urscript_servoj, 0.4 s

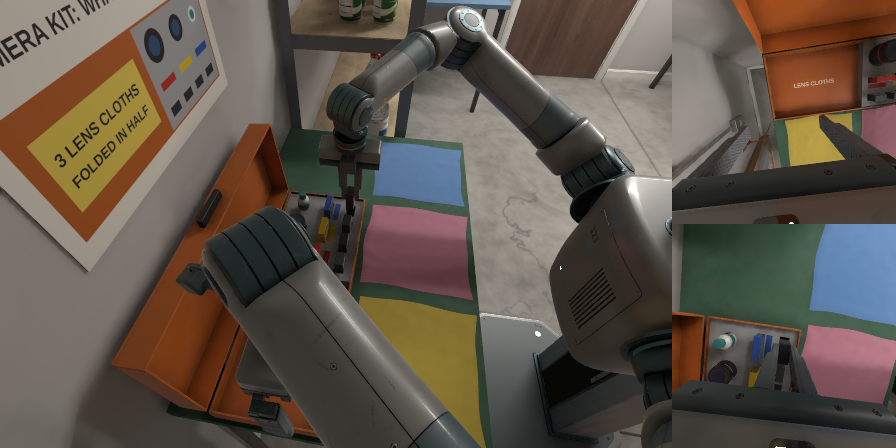R joints 123 29 -112 95 -67 90 -32, 612 -189 894, 0 -14 -99, -100 0 0, 19. L joints 130 37 -110 81 -60 101 -139, 622 283 1019, 0 0 -100, 0 -100 0, 128. Torso joints 461. Base. Camera 535 423 1503, 12 -64 -76, -99 -16 -2
servoj([2.1410, 0.5116, -1.9617, 1.6508, -1.1649, 1.5726, -0.5500]) # right
rq_move(216) # right
servoj([2.2750, 0.6532, -1.9174, 1.4138, -1.0501, 1.7602, -2.4280]) # left
rq_move(0) # left
set_torso([0.461])
set_base([0.000, 0.000, 0.0000])

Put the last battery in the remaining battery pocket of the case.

servoj([2.1331, 0.5105, -1.9637, 1.6528, -1.1694, 1.5686, -0.5489]) # right
rq_move(222) # right
set_base([0.000, 0.000, -0.0001])
